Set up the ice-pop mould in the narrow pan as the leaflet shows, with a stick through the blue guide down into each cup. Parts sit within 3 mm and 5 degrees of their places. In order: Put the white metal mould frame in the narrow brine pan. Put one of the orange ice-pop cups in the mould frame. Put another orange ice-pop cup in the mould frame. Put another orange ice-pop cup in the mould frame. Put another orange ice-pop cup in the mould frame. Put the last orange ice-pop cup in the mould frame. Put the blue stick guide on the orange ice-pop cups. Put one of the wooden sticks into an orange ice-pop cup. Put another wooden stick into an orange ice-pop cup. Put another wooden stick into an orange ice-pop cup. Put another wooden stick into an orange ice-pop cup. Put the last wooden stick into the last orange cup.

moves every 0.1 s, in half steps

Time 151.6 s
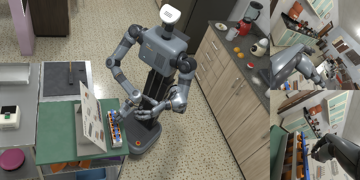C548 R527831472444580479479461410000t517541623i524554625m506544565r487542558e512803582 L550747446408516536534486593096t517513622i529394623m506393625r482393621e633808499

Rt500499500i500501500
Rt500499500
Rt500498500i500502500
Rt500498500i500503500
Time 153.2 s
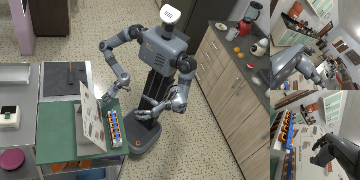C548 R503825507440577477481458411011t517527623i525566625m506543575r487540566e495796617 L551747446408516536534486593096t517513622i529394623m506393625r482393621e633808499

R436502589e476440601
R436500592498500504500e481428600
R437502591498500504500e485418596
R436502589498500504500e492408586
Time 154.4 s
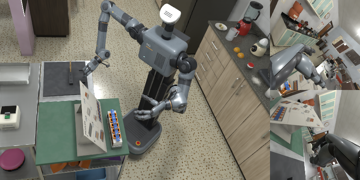C548 R461825566434571475485455412011t517527623i525566625m506543575r487540566e492733655 L550747446408516536534486593096t517513622i529394623m506393625r482393621e633808499

R436500589498502504500
R436500589498502504500
R436500589
R438502590500500503500
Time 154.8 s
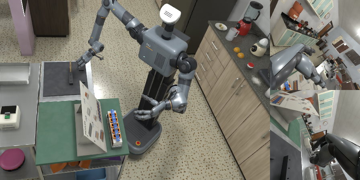C548 R447825586433569475485454413011t517527623i525566625m506543575r487540566e494722652 L550747446408516536534486593096t517513622i529394623m506393625r482393621e633808499

R439502587498500504500
R443504580
R455514555
R469522529500502503500
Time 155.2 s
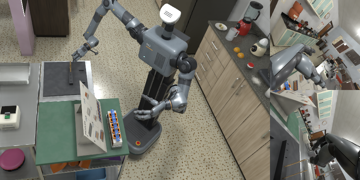C548 R436827601431568474486453413011t517527623i525566625m506543575r487540566e494723652 L550746446408516536534486593096t517513622i529394623m506393625r482393621e633808499

R484516509
R496506501
R499500499500500500500
hold
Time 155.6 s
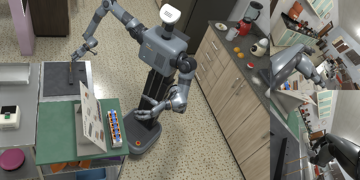C548 R434829601431567474487452413011t517527623i525566625m506543575r487540566e494726654 L550747446408516536534486593096t517513622i529394623m506393625r482393621e633808499

hold
R494516497t500502500i500499500
R487532495501500499500t500505500i500496500
R486538494502498496500
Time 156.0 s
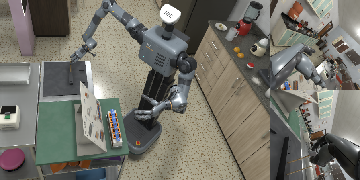C548 R433833601431568474486453413007t517530623i525564625m506543575r487540566e493730655 L550747446408516536534486593096t517513622i529394623m506393625r482393621e633808499

R486534494t500504500i500496500
R492520497t500504500i500496500
Rt500504500i500496500
Rt500504500i500496500
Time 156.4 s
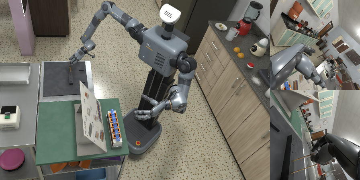C548 R431837600432569474487453413000t517535623i525559625m506543575r487540566e493735656 L550746446408516536534486593096t517513622i529394623m506393625r482393621e633808499

R501500499t500504500i500496500
Rt500504500i500496500
R500500500t500504500i500496500
Rt500504500i500495500
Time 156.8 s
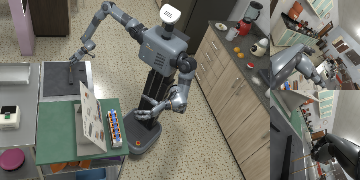C548 R431837600432569474486453413000t517539624i524555625m506543575r487540566e493735656 L550747446408516536534486593096t517513622i529394623m506393625r482393621e633808499

Rt500502500i500497500
Rt501504498i500496498m500500499r500500499
Rt501506498i500494497m500500497r500500497
hold
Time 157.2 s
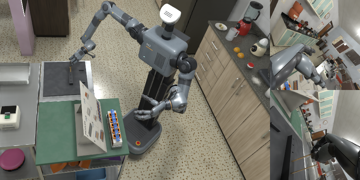C548 R432837600432569474486453413000t516540623i524553624m506544573r487541564e493735656 L550747446408516536534486593096t517513622i529394623m506393625r482393621e633808499

Rt501507498i500494498m500500497r500500497
R500496500m500500497r500500497
R500478500m500500497
R501456499m500500497r500500497
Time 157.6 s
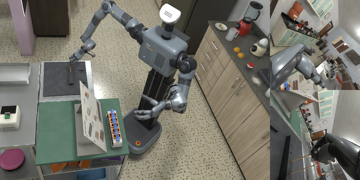C548 R431834600432569474486453413000t516541623i524553625m506544569r487541561e493733655 L550746446408516536534486593096t517513622i529394623m506393625r482393621e633808499

R509430495
R519416488m500500497r500501498
R539422469
R560440453
